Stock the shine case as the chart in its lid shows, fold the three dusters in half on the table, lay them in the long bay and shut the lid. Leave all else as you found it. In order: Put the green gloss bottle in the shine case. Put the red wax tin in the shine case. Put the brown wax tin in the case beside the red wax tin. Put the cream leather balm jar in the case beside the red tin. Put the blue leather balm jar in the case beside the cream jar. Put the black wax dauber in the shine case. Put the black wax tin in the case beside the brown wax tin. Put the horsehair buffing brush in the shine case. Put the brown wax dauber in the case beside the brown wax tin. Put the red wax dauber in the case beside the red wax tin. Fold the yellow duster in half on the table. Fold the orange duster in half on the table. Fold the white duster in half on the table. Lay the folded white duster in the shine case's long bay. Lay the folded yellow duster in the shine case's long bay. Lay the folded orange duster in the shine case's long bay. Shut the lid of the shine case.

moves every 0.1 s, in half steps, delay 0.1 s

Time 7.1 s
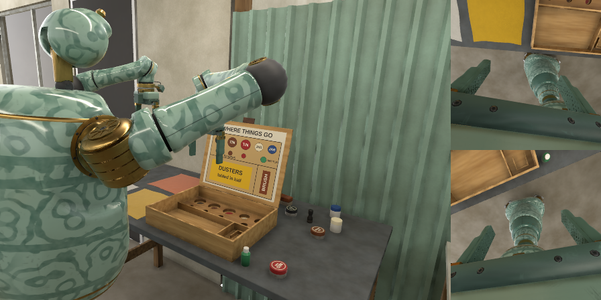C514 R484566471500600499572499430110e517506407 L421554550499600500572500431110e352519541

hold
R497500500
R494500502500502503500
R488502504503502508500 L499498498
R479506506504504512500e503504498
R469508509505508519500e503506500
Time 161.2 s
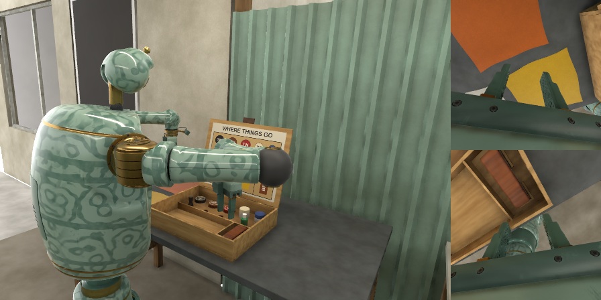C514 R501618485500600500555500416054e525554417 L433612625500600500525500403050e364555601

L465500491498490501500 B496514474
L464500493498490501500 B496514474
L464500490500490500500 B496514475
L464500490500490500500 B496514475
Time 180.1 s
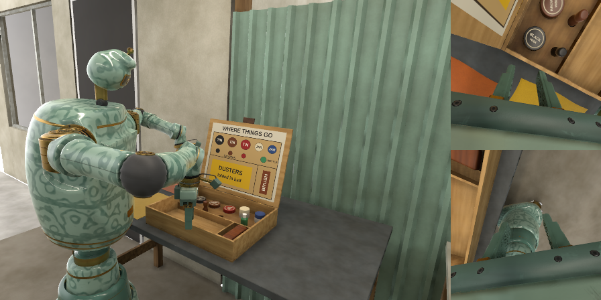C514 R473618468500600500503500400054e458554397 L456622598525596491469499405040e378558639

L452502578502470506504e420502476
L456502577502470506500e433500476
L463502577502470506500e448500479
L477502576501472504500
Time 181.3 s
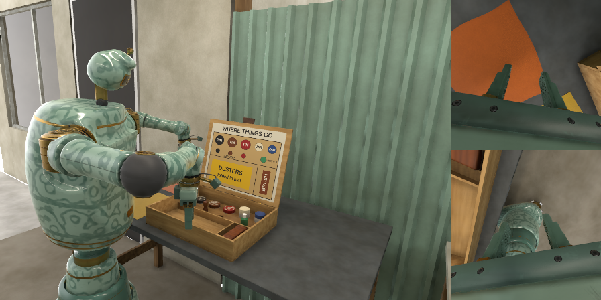C514 R473618468500600500503500400054e458554397 L457626642521598504520500402047e374558638

L560510565502482496500
L560510565503482498500
L557510564502482499500
L555510561502484499500
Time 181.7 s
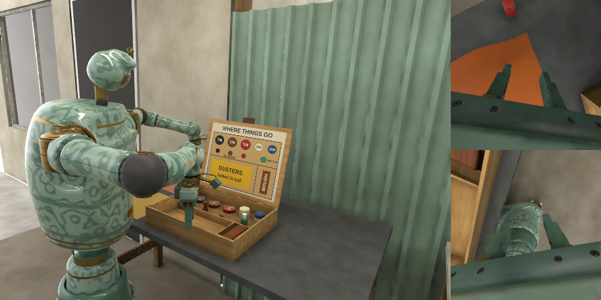C514 R473618468500600500503500400054e458554397 L470629656521597507532500405047e388558641

L550510555503486498500
L544508547503488498500
L538504539502488499500
L529504531502490499500
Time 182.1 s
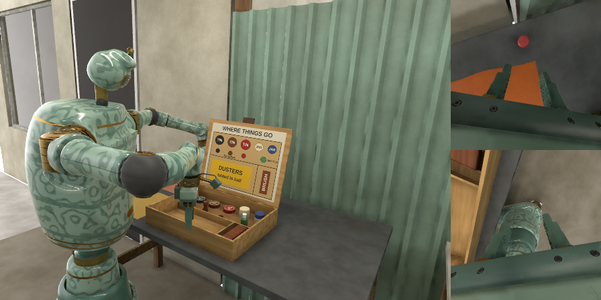C514 R473618468500600500503500400054e458554397 L481631668521597510542500409047e402557641

L520504523502494499500
L511502511
hold
hold
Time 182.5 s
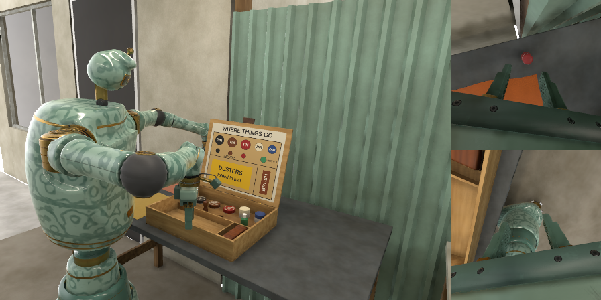C514 R473618468500600500503500400054e458554397 L485632674521597511547500412047e409558640

L500498500
hold
L500500500500500500497
L502508499
L503518500500500500497
L507528502
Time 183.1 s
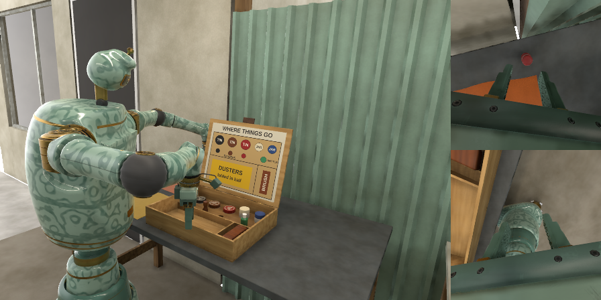C514 R473618468500600500503500400054e458554397 L486633673521597511547500412043e411558640

L508534504500500497500
L510536503
L508536504e528504494
L507530502
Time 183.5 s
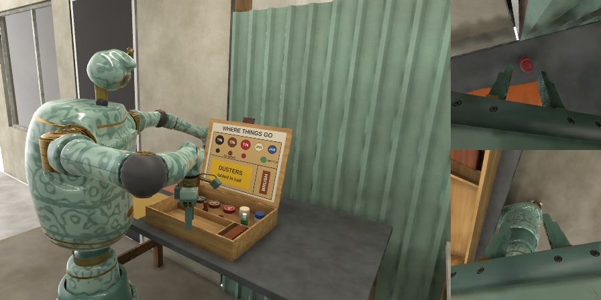C514 R473618468500600500503500400054e458554397 L487640674522597511547499412043e414559639

L505520504
L500512503
hold
hold
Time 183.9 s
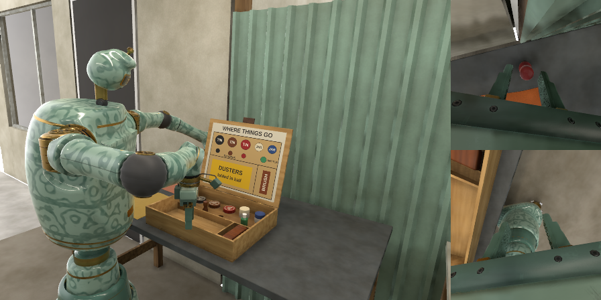C514 R473618468500600500503500400054e458554397 L488645675522597511547499412043e418560638

hold
L500498500501500502494
hold
L499500498500500500494
L499500498
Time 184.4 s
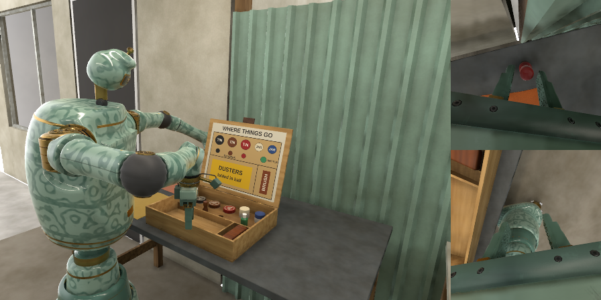C514 R473618468500600500503500400054e458554397 L489645675521597512547500412030e418560638

L500498500500500500494
L500498500
L500500500500500500494
hold
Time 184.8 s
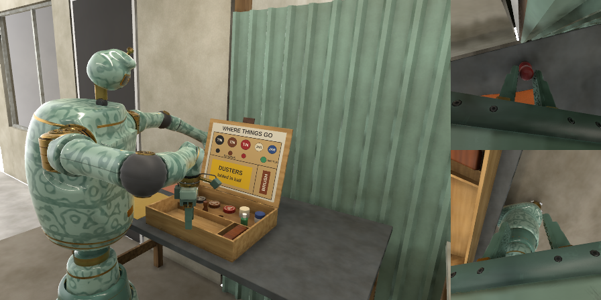C514 R473618468500600500503500400054e458554397 L489645675522597512547500412020e419560638

L499500498500500500494
hold
hold
hold
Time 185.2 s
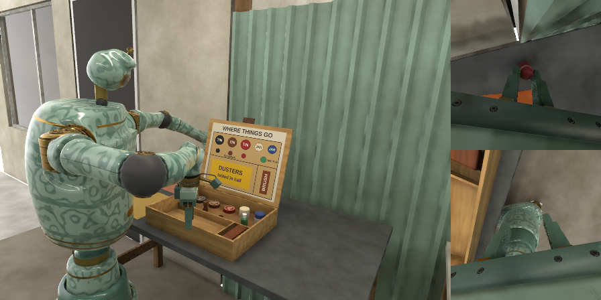C514 R473618468500600500503500400054e458554397 L489645675522597512547500412020e418560638

L497488500
L494474499
L493458498
L490450497
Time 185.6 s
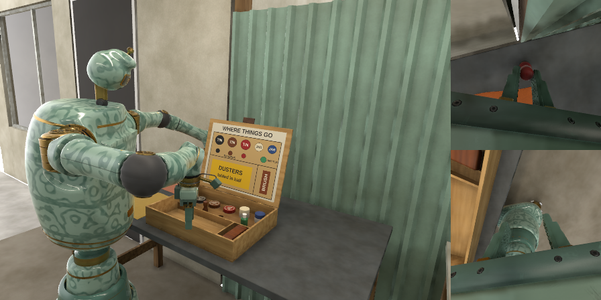C514 R473618468500600500503500400054e458554397 L488642675521597512547500412020e417559638

L485446491
L479444483
L468452469498508501500
L457464455498518501500
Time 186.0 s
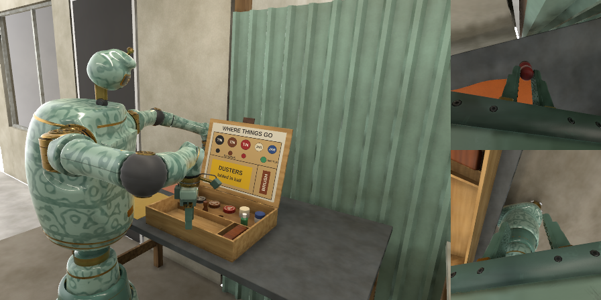C514 R473618468500600500503500400054e458554397 L485630672522597512546500411020e408557640

L445478442498524501500
L439486434498524501500
L439490431498524501500e422512497
L439490431498524501500e424516493
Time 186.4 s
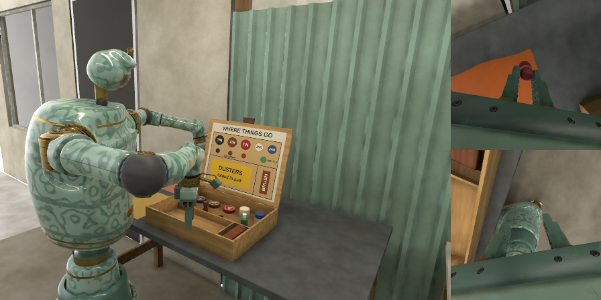C514 R473618468500600500503500400054e458554397 L473625660523597508531501405020e392557641

L439492431497524500500
L438490429497524500500
L436492431498524501500
L438492429498524501500e436508479
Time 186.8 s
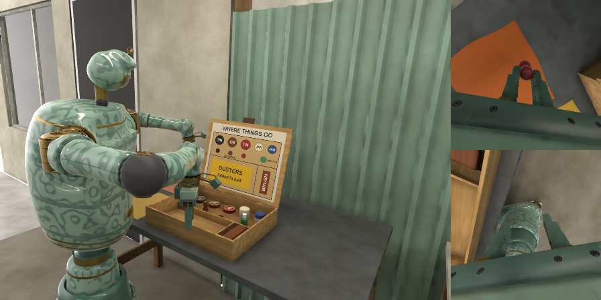C514 R473618468500600500503500400054e458554397 L458623643525597503512500401020e373560638

L439492428498526501500
L441490430498526501500
L451492429498524501500
L467494427498522501500e475500487
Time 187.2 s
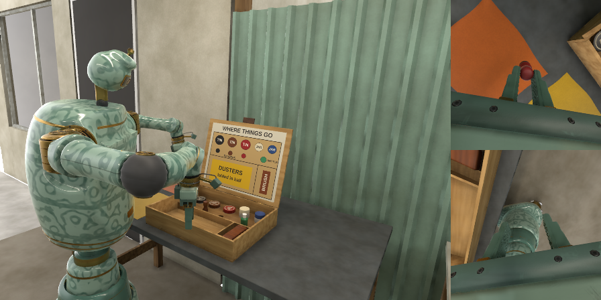C514 R473618468500600500503500400054e458554397 L448621631525597499496500400020e363560634

L489496427498514501500e494502499
L509496427498506501500e525494513
L527498424e552492525
L541498423e573490532
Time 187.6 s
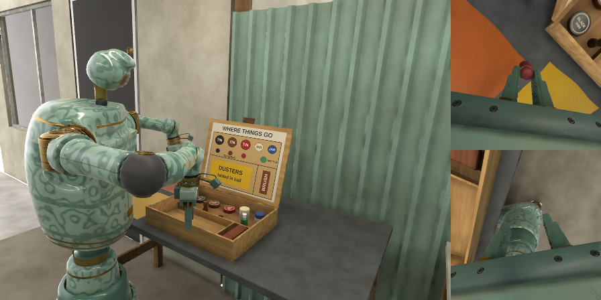C514 R473618468500600500503500400054e458554397 L446620615524597497488500401020e362560633

L547498423e590492532
L548500425e604494526
L548500425e610494521
L551500425
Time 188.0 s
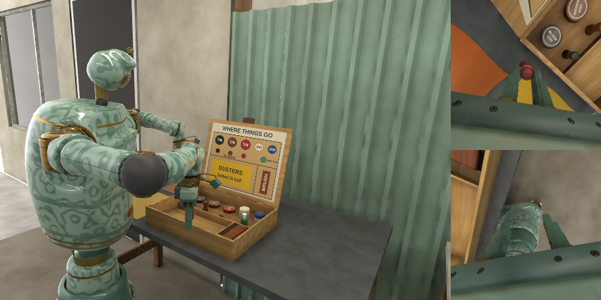C514 R473618468500600500503500400054e458554397 L458620597524597497488500401020e387558641

L552500427
L553500428
L553502428
L555502427
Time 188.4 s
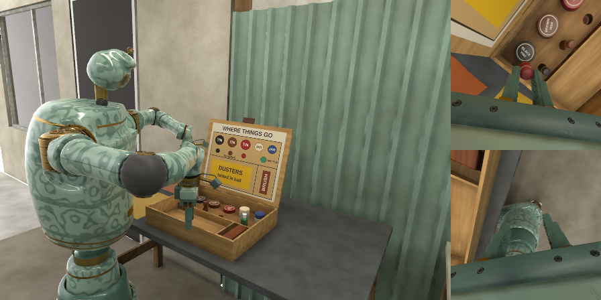C514 R473618468500600500503500400054e458554397 L469621581524597497488500401020e413556640

L556502429
L555502430
L555504430
L556504432e590492446
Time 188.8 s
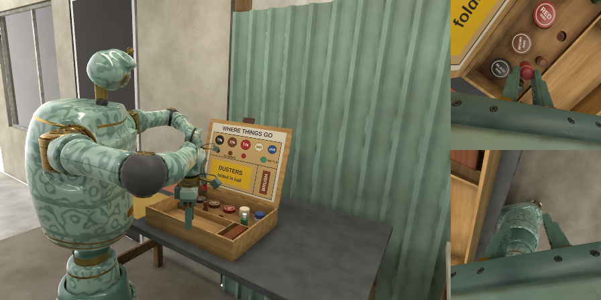C514 R473618468500600500503500400054e458554397 L481622565524597497488500401020e435556631

L557504430
L556504432
L547512443
L535524457
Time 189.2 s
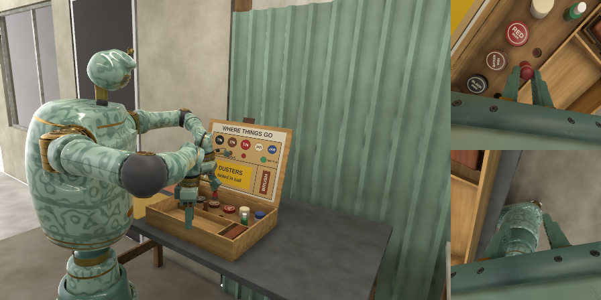C514 R473618468500600500503500400054e458554397 L492623552523597497488499401020e449555621

L523536474
L515542486502500499500
L509538495
L505530496
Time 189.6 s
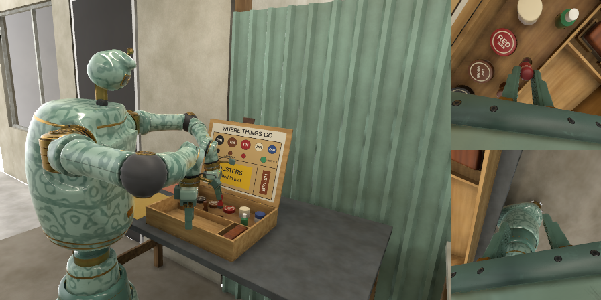C514 R473618468500600500503500400054e458554397 L497632547524597497488500401020e456560613

L502516499
hold
L498500501
hold
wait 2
